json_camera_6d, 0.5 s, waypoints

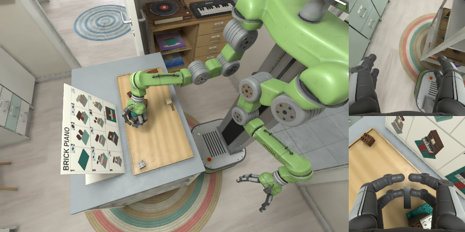R -218 46 840, -25 82 51, -89 -40 20, 6, tips 18 -11 131, 18 11 131, -18 13 131, -18 -13 131. L 374 374 761, -46 67 58, -55 -73 41, 126, tips 18 74 147, 18 -74 147, -18 -74 147, -18 74 147. Base. Camera 835, 1 -48 -88
{"right": {"position": [-0.218, 0.046, 0.840], "rotation": [-0.369, 0.407, -0.836, -0.894, -0.401, 0.199], "gripper": 0.006, "thumb": [0.018, -0.011, 0.131], "index": [0.018, 0.011, 0.131], "middle": [-0.018, 0.013, 0.131], "ring": [-0.018, -0.013, 0.131]}, "left": {"position": [0.374, 0.374, 0.761], "rotation": [-0.701, 0.130, -0.701, -0.546, -0.730, 0.411], "gripper": 0.126, "thumb": [0.018, 0.074, 0.147], "index": [0.018, -0.074, 0.147], "middle": [-0.018, -0.074, 0.147], "ring": [-0.018, 0.074, 0.147]}, "base": [0.000, 0.000, 0.000]}

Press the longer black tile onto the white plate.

{"right": {"position": [-0.213, -0.019, 0.869], "rotation": [-0.090, 0.503, -0.860, -0.994, -0.102, 0.045], "gripper": 0.007, "thumb": [0.018, -0.011, 0.131], "index": [0.018, 0.011, 0.131], "middle": [-0.018, 0.002, 0.125], "ring": [-0.018, -0.002, 0.125]}, "left": {"position": [0.375, 0.375, 0.761], "rotation": [-0.701, 0.130, -0.701, -0.547, -0.729, 0.411], "gripper": 0.126, "thumb": [0.018, 0.074, 0.147], "index": [0.018, -0.074, 0.147], "middle": [-0.018, -0.074, 0.147], "ring": [-0.018, 0.074, 0.147]}, "base": [0.000, -0.001, 0.000]}
